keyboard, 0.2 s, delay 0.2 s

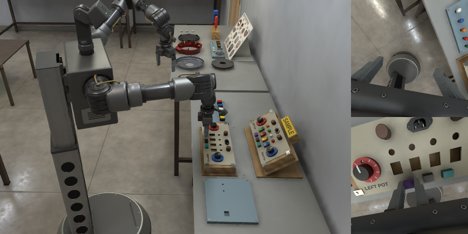R 158 992 1388, 1 100 0, -2 0 -100, 21. L -52 801 1764, 0 100 0, 71 0 -70, 110. Camera 1069, 0 54 84, 100 0 0

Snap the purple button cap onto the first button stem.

R> a1 f3 x21
